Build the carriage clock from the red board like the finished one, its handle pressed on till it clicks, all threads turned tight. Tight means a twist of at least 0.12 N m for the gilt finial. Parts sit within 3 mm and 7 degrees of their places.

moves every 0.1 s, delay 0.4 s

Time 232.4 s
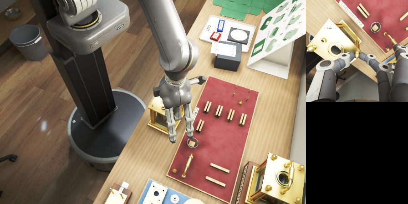C556 R512676361500600500507500400009t500482675i530598675m500515678r470600675e468537415

R501499501500552500500
R501499501500552500500e510502510
R501499501500552500500
R501499501500552501500
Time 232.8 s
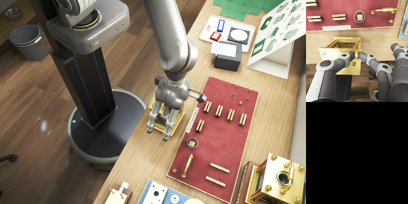C556 R512676361500600500432501427009t500482675i530595676m500515678r470598675e473538420

R501499501500552501500
R501499501500541500500t500509497m500485494
R501499501500522500500t500499500m500499500
R501499501500508500500t500498500m500501500
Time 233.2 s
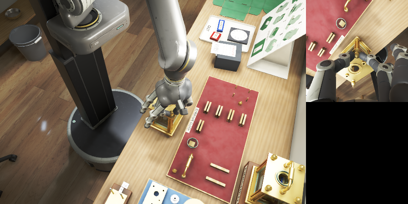C556 R512676361500600500400500499009t500482675i530595677m500515678r470598675e479539425

R501500501500499500500t500497500m500502500
R501500500500485500500t500496500m500502499
R500500499500465500500m500502499
R499500500500452500500t500498500m500502499
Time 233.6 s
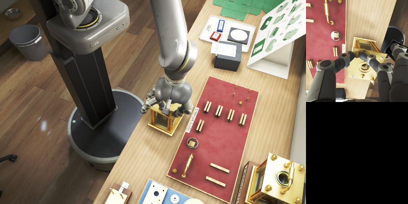C556 R512676361500600500408500539013t500481676i530595677m500517679r470598675e482540428

R499500500500448500500
R500500500500448500500i500507497m500502500r500506497
R500500500500449500500t500499500i500517491r500515491
R500500500500449500500i500523486r500520487
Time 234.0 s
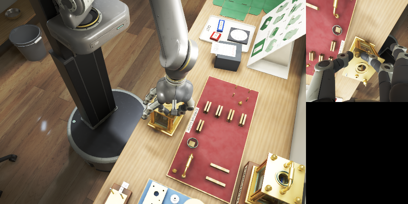C556 R513676361500600500400500493019t500478676i530594677m500520678r470598675e478539425

R500499500500449500500i500520487r500518487
R500499500500449500500i500512491r500512490
R500500500500448500500i500508493r500508493
R499500500500448500500
